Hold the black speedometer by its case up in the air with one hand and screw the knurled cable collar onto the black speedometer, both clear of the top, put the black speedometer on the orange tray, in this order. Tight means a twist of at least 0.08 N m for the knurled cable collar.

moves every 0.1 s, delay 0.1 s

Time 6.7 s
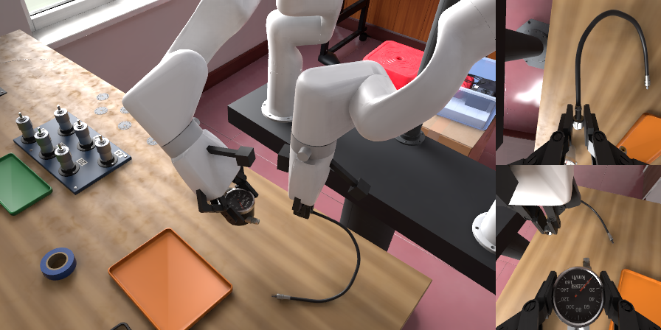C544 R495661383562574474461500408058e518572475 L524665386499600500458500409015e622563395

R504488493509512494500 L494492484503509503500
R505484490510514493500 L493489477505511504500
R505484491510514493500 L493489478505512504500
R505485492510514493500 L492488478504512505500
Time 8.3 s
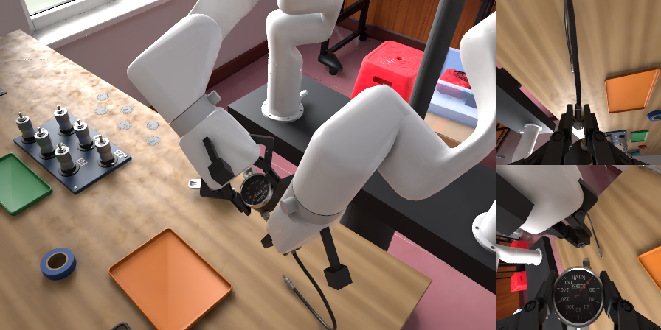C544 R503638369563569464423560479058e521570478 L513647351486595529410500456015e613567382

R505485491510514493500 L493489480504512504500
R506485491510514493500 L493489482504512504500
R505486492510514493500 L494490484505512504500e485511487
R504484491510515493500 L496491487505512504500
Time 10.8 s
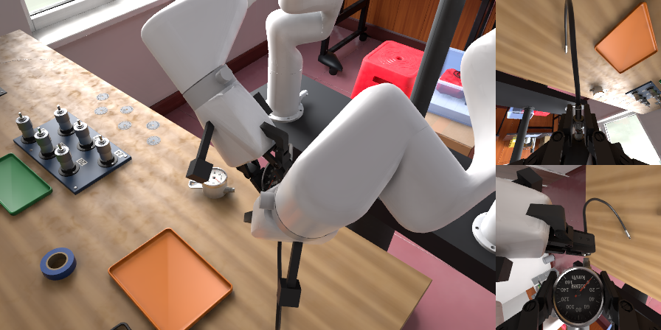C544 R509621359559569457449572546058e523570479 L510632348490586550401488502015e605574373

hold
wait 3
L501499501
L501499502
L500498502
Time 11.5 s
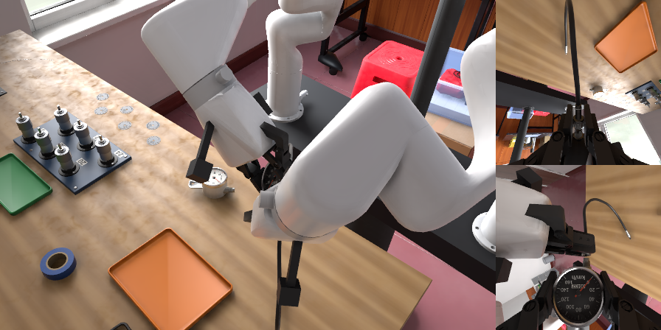C544 R509621359559569457449572547058e523569479 L510632348491586550401488502015e605574373

L500499502
L500498503
hold
L500498503
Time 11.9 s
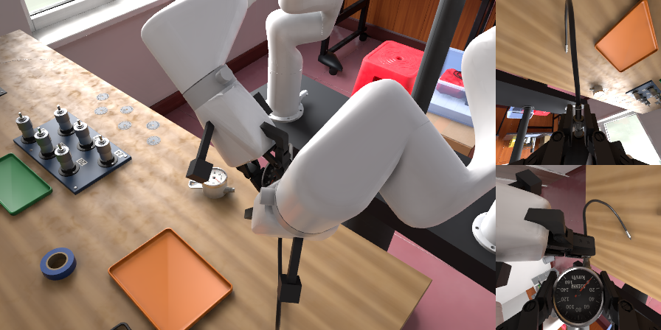C544 R509621359559569457449572546058e523570479 L510631349490586550401488502015e606573374

L501499503
L501498503
L500499502
L500499502
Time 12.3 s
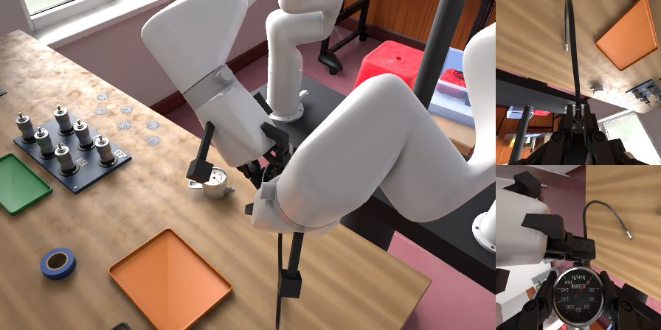C544 R510621359559569457449572547058e523570479 L510630350490586550401487502015e606573374

L500499503
R500499500500501500500 L501498504
R500500500500500500500 L500500500
hold
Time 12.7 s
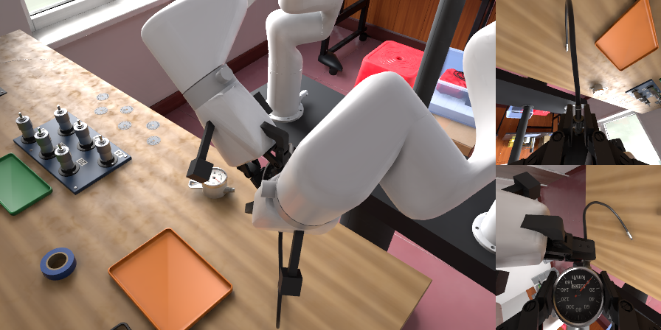C544 R510621359559569457449572547058e523569479 L510630350490586550401488502015e606572375

hold
hold
R500499500
hold
R500499500500500499500
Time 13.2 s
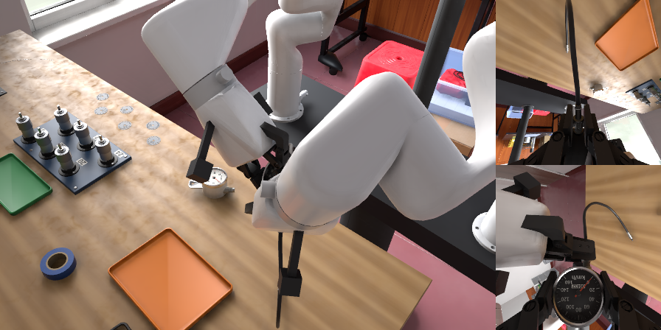C544 R509621359558569457449572547058e523569479 L510630350490586550401488502015e606573375

R499500501499503494500 L500500501501498506500
R498500501498507487500 L500500501501494513500
R498500501498509484500 L501499501502491517500
R498500501498510483500 L502499501502491518500
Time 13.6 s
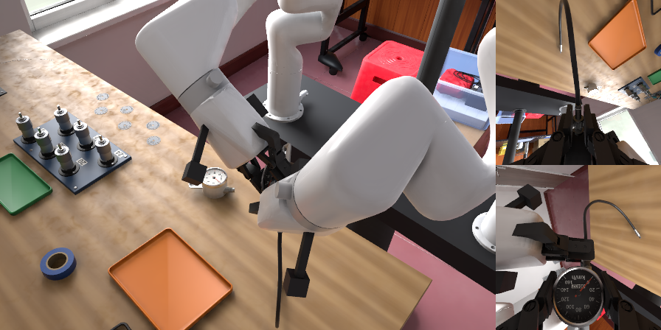C544 R509622359564560452462579548058e522569480 L510630350477584550403476496015e611570377

R498502501498510484500 L502501501502491518500
R497501501498510483500 L502500502502490518500
R497501501499510483500 L501500502502490518500
R498502501499510483500 L502501502502490518500
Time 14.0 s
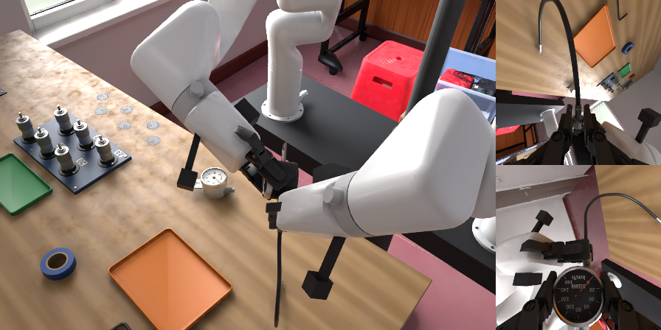C544 R508622360570542442490586550058e520568482 L510630350450573546414452482015e622564385

R497502501498511483500 L501501502502490518500
R497502501498511483500 L502500502502490517500
R497502502498510483500 L502501502502491517500
R497503502498510483500 L501501502502491518500
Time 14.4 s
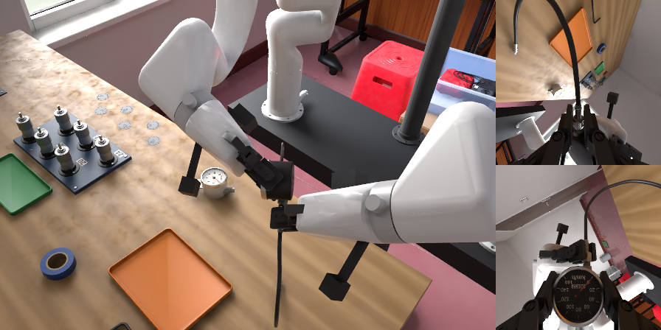C544 R507623360569523431519586548058e519567484 L511630350427556539432433469015e630562391

R497503502498511483500 L501501502502490518500
R498502502498511483500 L502501502502490518500
R498503501498511483500 L502501502502490518500
R498503501498511482500 L501501501502490518500
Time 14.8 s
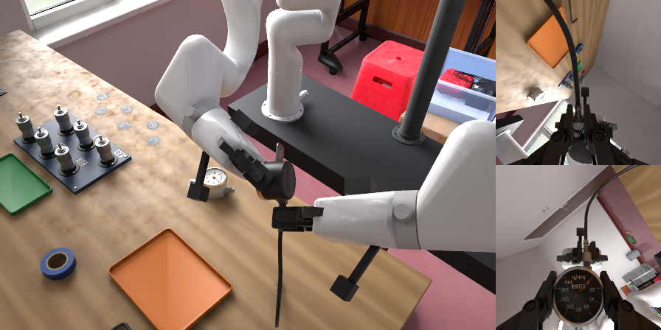C544 R507624361562505422546578542058e518566486 L511631350411535529456420459015e634561395

R498503502498511482500 L501501502502490518500
R499502501497510483500 L501501502502491518500
R500502501497510483500 L501501502503491519500
R500502501498510482500 L500501502503490519500
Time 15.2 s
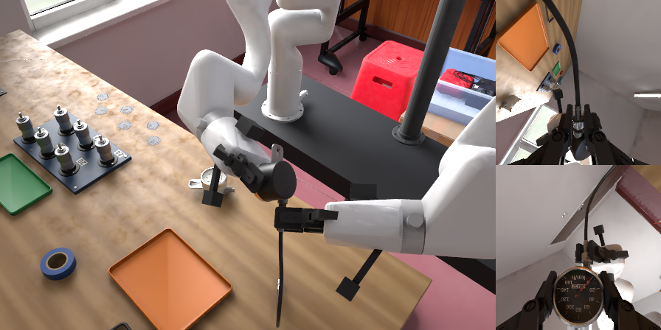C544 R506625362549489413570564532058e519566487 L511631351402510516484413453015e634561395

R500502501497510482500 L500502502502490518500
R501502501497510483500 L500502501502490518500
R502503500497509485500 L501502501502492516500
R501501501498507488500 L501501501502493512500
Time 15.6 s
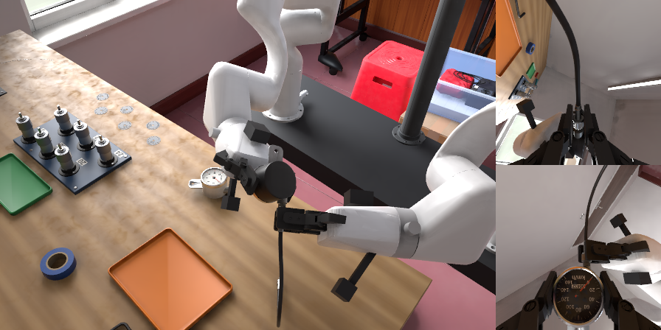C544 R506627362529476407589542517058e520566488 L511632351402482500516415450015e628562391

R500500500498504493500 L501501501501496507500
L500501501
hold
hold
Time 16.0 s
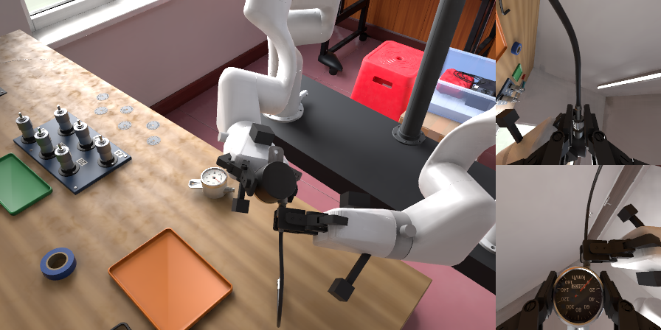C544 R506627363525474407592537514058e520566487 L511632351403476496523416451015e626562389

hold
L501501499
L500502498
hold
R500499500500500500500
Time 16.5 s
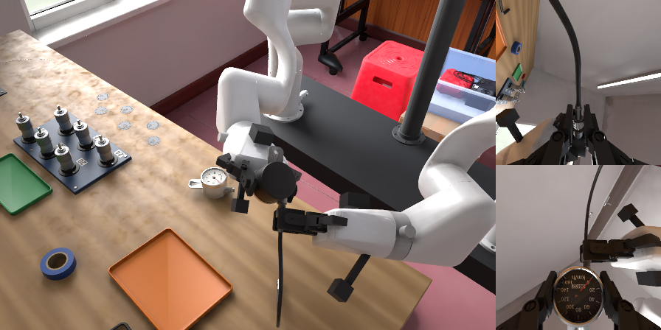C544 R506627362525474407592537514058e520566487 L511632351403476497523416450015e625563389

R501498500
hold
L501501499500499500512
hold
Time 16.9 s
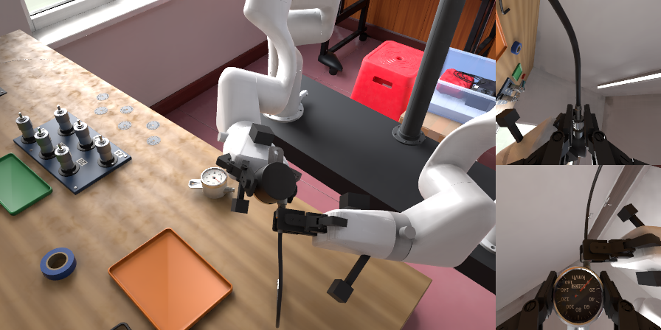C544 R506627362525474407592537514058e520566487 L511632351403476497523416450015e625563388

hold
hold
R500501500500499501500 L499499501499501499500
R500499499500496507500 L498498502499504494500
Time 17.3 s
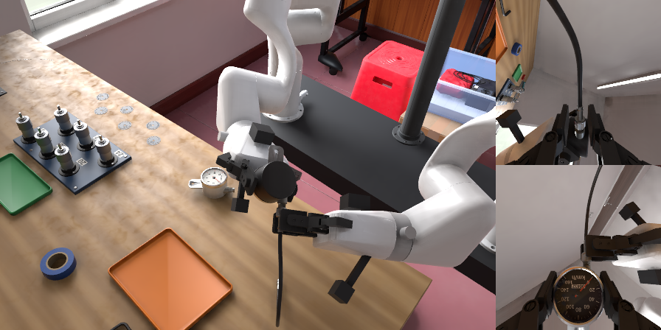C544 R507627362525474407592537514058e520566487 L511632351403476496522416450027e625563389

R499497498501493513500 L497496502498508487500
R499495498502488521500 L498496502497512479500
R500495498504485527500e499501498 L499499501497515473500
R498495498504483530500e499501497 L500498498496517470500
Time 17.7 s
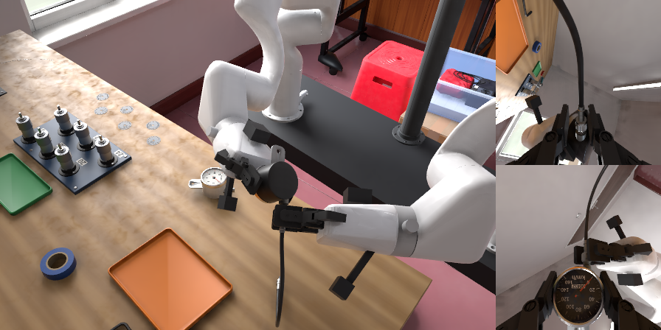C544 R506625362545486412575560528058e519566487 L510632352401503513491413451027e633561394

R500495497504483530500 L500498498495517469500
R500495497503483530500 L500498498495517469500
R501494497503483530500 L499499500496517469500
R501496497504484529500 L499501500496517470500
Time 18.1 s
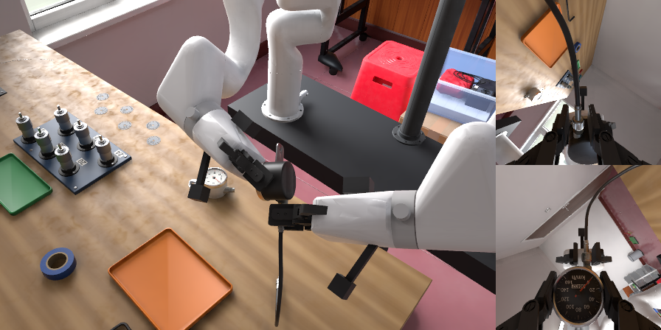C544 R507624361564510424539582543058e519567486 L510631351414540532450422462027e634561395

R503496497504484529500 L499500501496517470500
R504495498504483529500 L500500501496517469500
R505496498504483530500 L500501500496518469500
R505497498503483530500 L501502500496518469500
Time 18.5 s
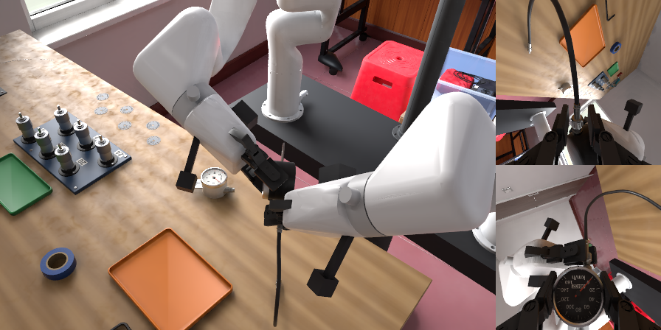C544 R508622360569542441490586550058e519568483 L510630351448572546415451481027e626563388

R504497498503484528500 L501502501497517470500
R503498498503488521500 L500501501497513477500
R503498499502493513500e507503494 L501502501499508485500
R502499500501497506500 L501501501500504493500
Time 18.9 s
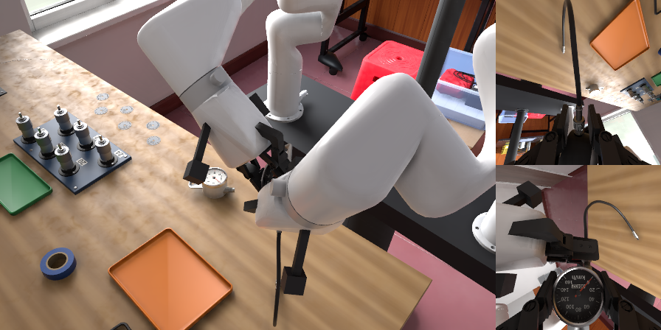C544 R509621359560567456452574547058e522569480 L510631351486586549401484501027e610570377

hold
hold
hold
hold
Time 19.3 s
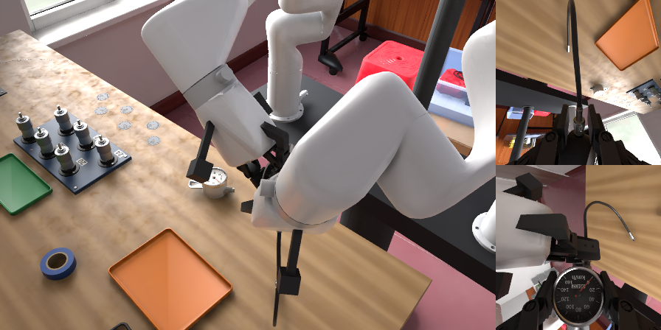C544 R509621359558569457449572547058e523569479 L510631351491586550401488503027e606572375

hold
L500500501500501500500
L499499501500502500473
L499499501500502500500
L499500500
hold
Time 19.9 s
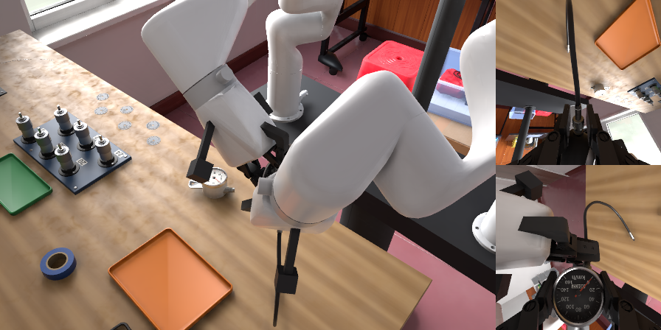C544 R510621359559569457449572547058e523569479 L510631351492586550401488505016e606573374

R500499501500500499500 L500500500500499501500
R499500501499504493500 L500500500501496507500
R498500501498508486500 L500500500502493514500
R498500501497509483500 L501500500502491517500
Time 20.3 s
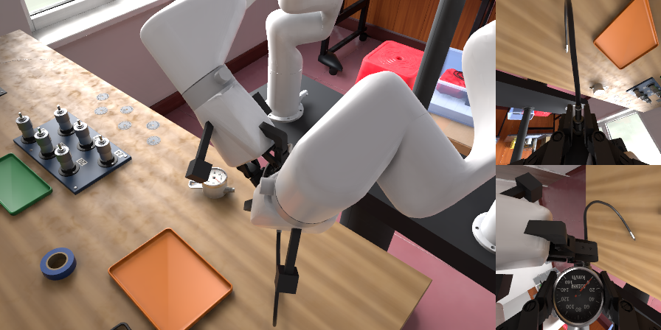C544 R509621359560567456453574548058e523569480 L509631351487586550401484503015e608571376

R498500501497509483500 L501499500502490517500
R498500501498510483500 L501500500502490518500
R497501501498510483500 L501500501502490518500
R498501502498510483500 L501500501502490517500
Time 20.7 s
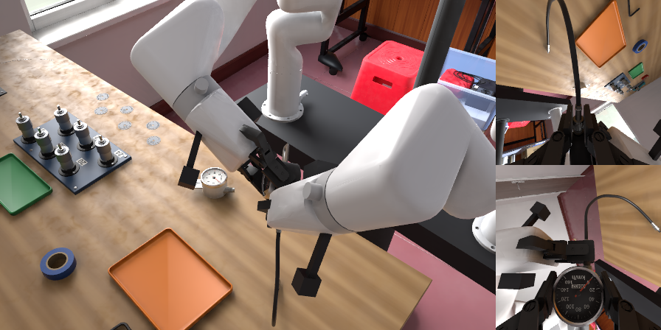C544 R508622359569545444484585550058e520568482 L509631351456576548411457487015e622564385

R497502502498511483500 L501500501503490517500
R497502502498511483500 L501501501503490518500
R498502502498510483500 L501500500502490518500
R497502502497510483500 L501500501502490518500
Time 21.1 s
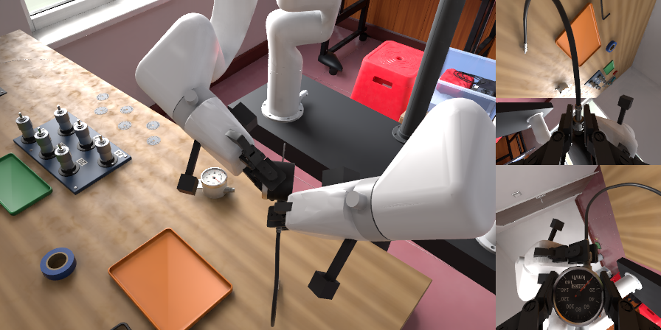C544 R507623360570528434510587548058e519567484 L510631351435562544425439475015e628562389

R497502502498511483500 L501500500502490518500
R498503502498511483500 L502501501502490518500
R497503502497511483500 L501500501502490518500
R497503502497510483500 L501501501503490518500
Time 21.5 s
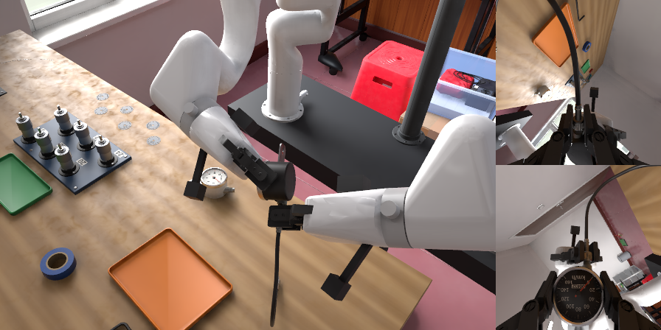C544 R507623361564509424538582542058e518567485 L510631351416542534447423464015e632561394

R497503502498510482500 L501500501503490518500
R498502501498510482500 L501500500502490518500
R499502501497511483500 L501500500502490518500
R499503501497511483500 L501501501502490518500
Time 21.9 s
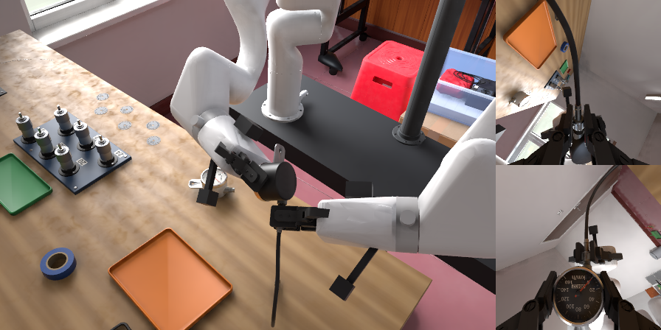C544 R506625361553492416563570533058e518566486 L510631351404518522474415455015e634561395

R500502502497510482500 L501500501502490518500
R500502501497510482500 L500500501502491518500
R500502501497510483500 L500501500502491518500
R501502501497508485500 L501501500502492516500
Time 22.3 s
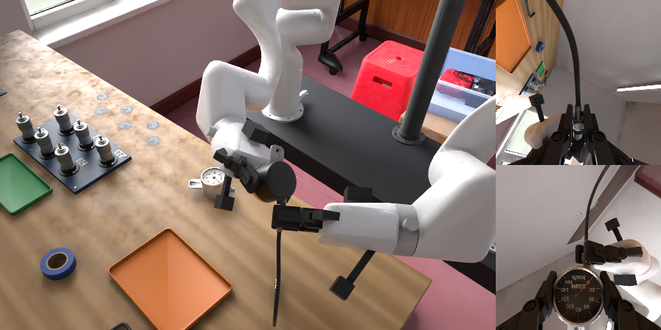C544 R506626362536478409583552520058e519566487 L510631351401493508502413451015e631561393

R501501501498505489500 L501501500502494512500
R501500500499503494500
R500499500 L501500500500499503500
R500498500499500500500
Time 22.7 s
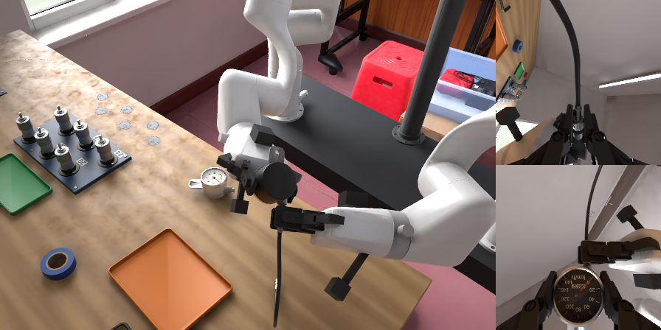C544 R506627362524472407592538512058e520566487 L510631351403477499521416450015e626563389

hold
L500501500
L500501500500500500512
hold
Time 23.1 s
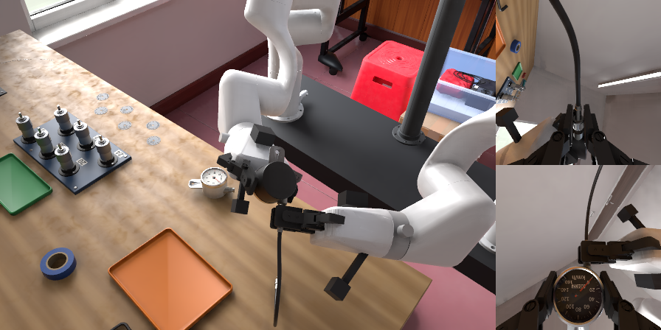C544 R506627362524472407592538512058e520566486 L510631351403475498522416451015e625563389

hold
hold
R501500499500499501500 L500499500500501499500
R500499499501496506500 L500499500499504493500
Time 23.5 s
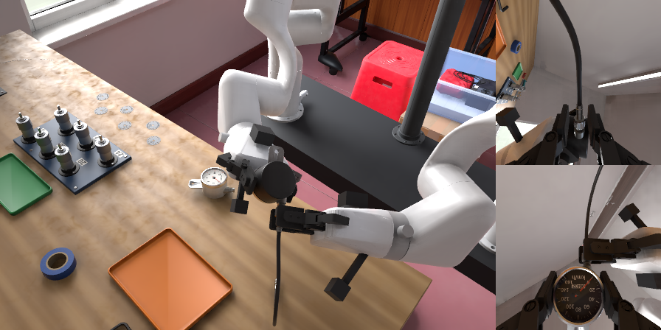C544 R506627362524471407592538511058e520566486 L510631352403476498522416451027e625563389

R499497499501493513500 L500499500498508486500
R498495498502488521500 L499498500497512479500
R499494497504485527500e498500499 L500500500496515473500
R498494498505484530500 L500498498495516471500
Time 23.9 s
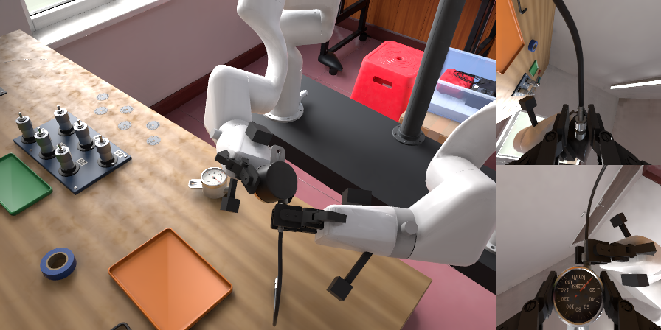C544 R506626362541480411579557523058e519566486 L510631352401498512496413451027e632561394

R500495498505483531500 L500498499495517469500
R500496497504483530500 L500499499495516469500
R500495497504483530500 L500498499495517470500
R502495497504484530500 L499500500495517470500
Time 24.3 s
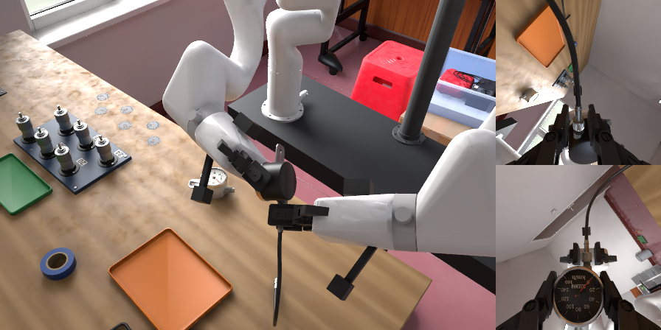C544 R507624361564508423539582541058e519567485 L510631351415540533449422463027e632561394

R503495497505484529500 L499500499495517469500
R504496498505483529500 L500500501496517469500
R503496497504483530500 L500502500496517469500
R505498498504483530500 L500503502496518469500
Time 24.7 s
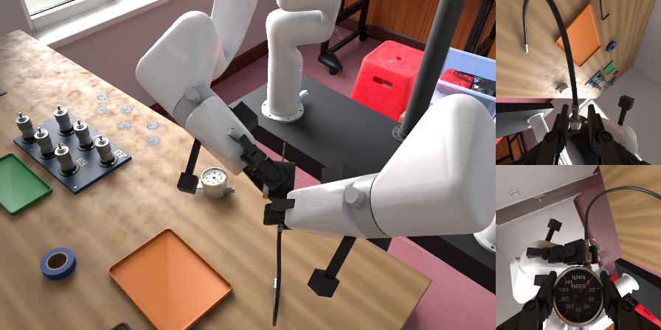C544 R507622360570537439497587549058e519567483 L509630351443569545418446480027e625563388

R506497498504484528500 L500501502496518470500
R503498499503489521500 L501501501497513477500
R502498499502493513500e507503494 L501502501498508486500
R502499500501497506500 L501502502500504493500
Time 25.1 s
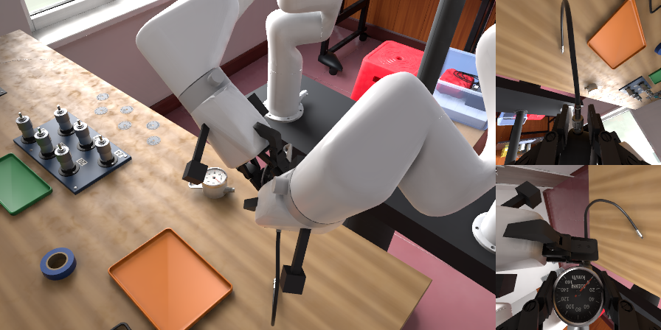C544 R509621359561565455454575547058e522569480 L509630351485586549402482501027e609570376

L500501502
R500500500
hold
hold
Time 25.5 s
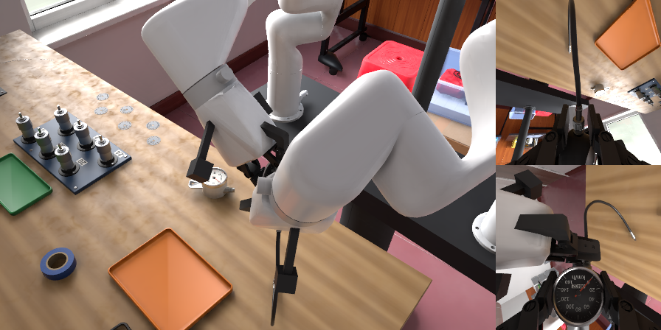C544 R510621359559569457449572546058e523569479 L509630351492587549401488505027e606573374

hold
L500500500500500500473
hold
hold
hold
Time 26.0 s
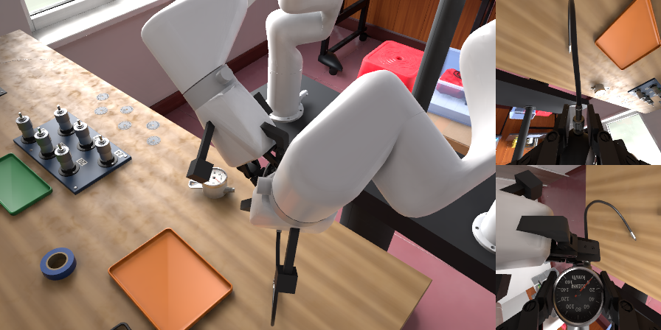C544 R510621359559569457449572546058e523569479 L509631351492587549401488505015e606573374

hold
hold
R499499500499502496500 L500500500500499504500
R498500501498506489500 L500500500501496511500
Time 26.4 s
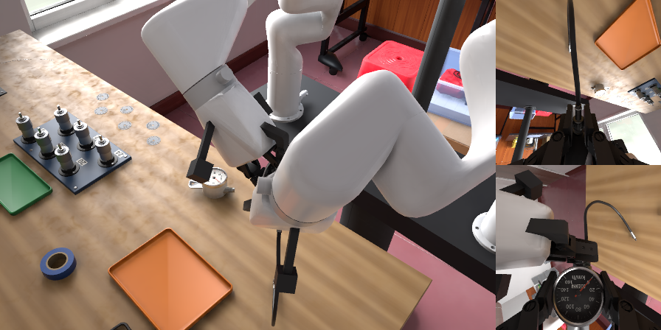C544 R510621359559569457449572546058e523569479 L509631351492587549401488505015e606573374

R497500501498509484500 L500500500502493516500
R497500501498510483500 L500500501502491518500
R498500501498510484500 L501500500503491517500
R498500502497510484500 L501500501503491517500
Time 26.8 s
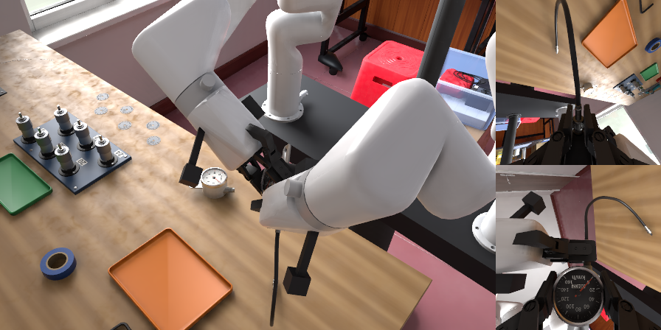C544 R508622359567555449470582549058e521569481 L509631351470582549405468495015e615567380

R497501501497510483500 L501500501502490518500
R498502502497510483500 L501501501502490518500
R498501502498510483500 L501500501503490518500
R497502502498510483500 L501501501503490517500
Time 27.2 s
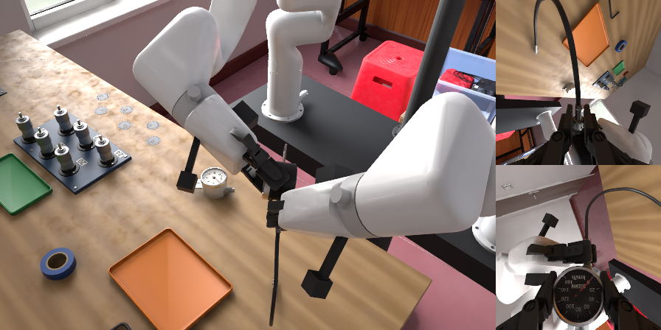C544 R508622360570535438499588548058e519568483 L509630351444569546418446482015e625563387

R498502502497510483500 L502501501503490517500
R497502502497510483500 L501501501502491518500
R498502502497510483500 L501500501502490518500
R498503501497511483500 L501501500503490518500
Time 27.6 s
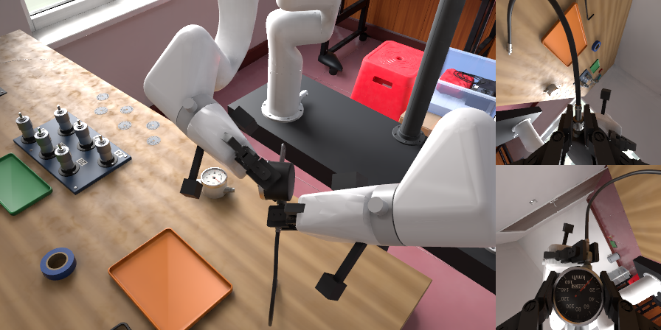C544 R507623360567513427531585543058e518567485 L509631351421548538441426468015e631561393

R498502502497511483500 L501500501503490518500
R498503502498510482500 L501501501503490518500
R498503502497510482500 L501500501502490518500
R498503501497510482500 L501501500502490518500
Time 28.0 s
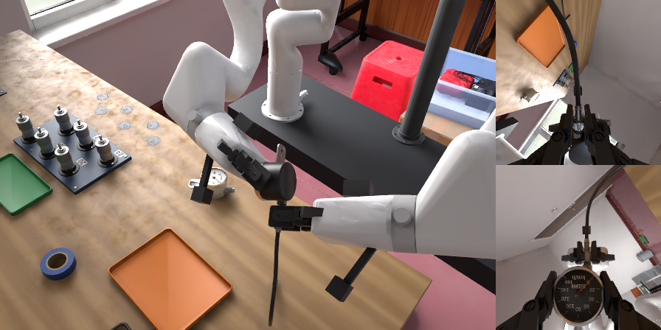C544 R506624361558497418554577535058e518566486 L510631351408528528463417459015e633561394

R499503502497510482500 L501500501502491518500
R499503502498510482500 L500501501503491518500
R500502501497510482500 L500501501503490519500
R501502501497510483500 L500501501503490519500
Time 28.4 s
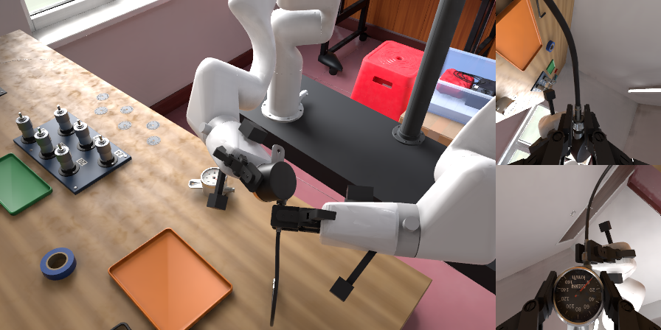C544 R506626362540480411578558522058e519566486 L510631351401500513494412452015e631561393

R501502501497509484500 L501501500502491517500
R501501500497507487500 L500500500502493513500
R500500500498504492500 L500500500501495509500
R500500500499502497500
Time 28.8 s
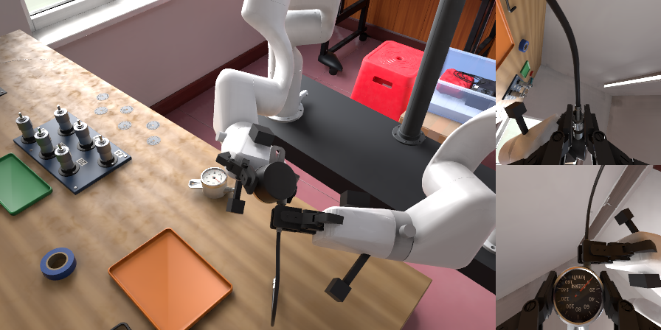C544 R506627362524471407591541511058e520566486 L510631351402478501519415450015e626563388

hold
hold
hold
L501500500500500500512
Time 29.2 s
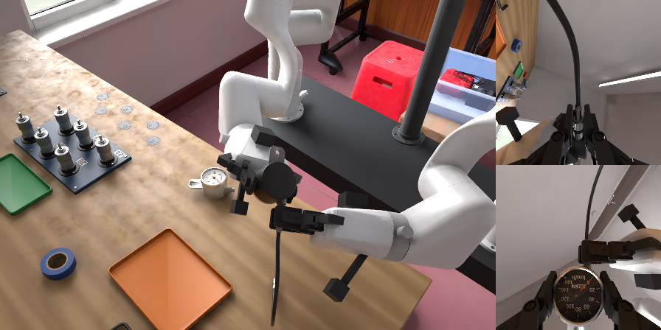C544 R506627362523470407591540510058e520566486 L510631351403476500521416451015e625563388

hold
L500500500
hold
R501498500500498503500 L499500501500502497500
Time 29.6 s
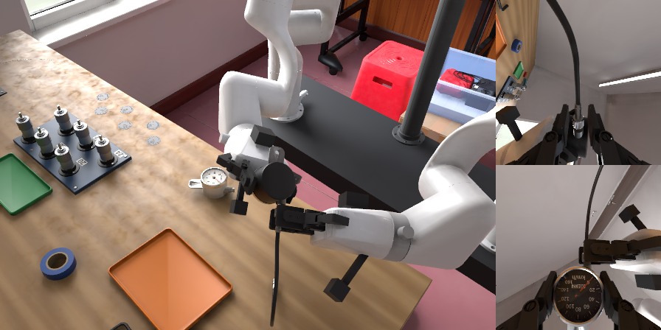C544 R506627362523470407591540510058e520566486 L510631351403476500521416451027e625563388

R500497499501494509500 L500500501499506490500
R499496498502490517500 L500498500497510483500
R499495498504486525500e498500500 L500499499496514476500
R500495498505484529500 L500499500495516471500
